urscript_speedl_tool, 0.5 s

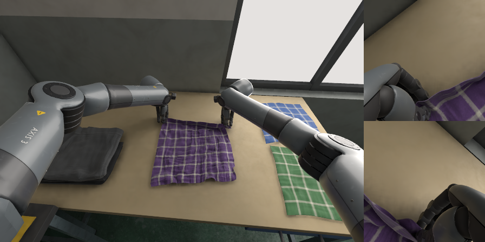R 211 586 546, -3 92 -38, 8 38 92, 0, tips 17 41 122, 24 56 124, 6 58 125, -13 51 121. L -89 588 572, 4 92 -38, -8 -38 -92, 0, tips 15 -46 121, 24 -57 124, 6 -56 123, -13 -51 121. Base. Head 5 45. Camera 1362, 0 72 70, 100 0 0

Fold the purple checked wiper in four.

speedl(in_tool([0.000, 0.002, 0.002, -0.13, 0.01, -0.01]), a=5) # right
rq_move(211) # right
set_thumb([-0.006, -0.067, 0.025]) # right
set_index([0.004, 0.045, 0.013]) # right
set_middle([0.000, 0.029, 0.008]) # right
set_ring([-0.002, 0.023, 0.000]) # right
speedl(in_tool([0.000, -0.002, 0.001, 0.13, -0.03, 0.01]), a=5) # left
rq_move(212) # left
set_thumb([-0.004, 0.072, 0.025]) # left
set_index([0.004, -0.042, 0.013]) # left
set_middle([0.000, -0.025, 0.009]) # left
set_ring([-0.002, -0.022, 0.000]) # left
set_base([0.000, 0.000, 0.000])
set_head([0.00, 0.00])
